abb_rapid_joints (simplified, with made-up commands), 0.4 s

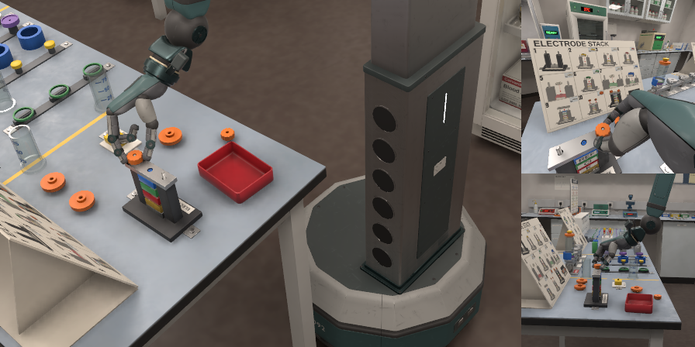R joints -89 83 83 -38 53, 41 643 983, -47 42 -78, 66 75 0, 13, tips 15 27 124, 15 66 126, 7 44 74. Torso joints 980. Base. Camera -850 1093 1826, 56 -46 -69, -70 -71 -10
MoveAbsJ [-88.5,82.6,83.4,-37.9,53.3], v10, fine, tool0;
g_MoveTo 13.0;
Set_thumb [15.2,26.8,124.5];
Set_index [15.4,65.6,126.0];
Set_middle [6.6,43.9,73.9];
Set_torso [980.2];
Set_base [0.0,0.0,0.0];

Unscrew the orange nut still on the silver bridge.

MoveAbsJ [-88.7,81.4,82.8,-33.1,47.9], v50, fine, tool0;
g_MoveTo 0.0;
Set_thumb [20.2,70.3,102.4];
Set_index [23.5,23.2,100.9];
Set_middle [6.6,43.9,70.9];
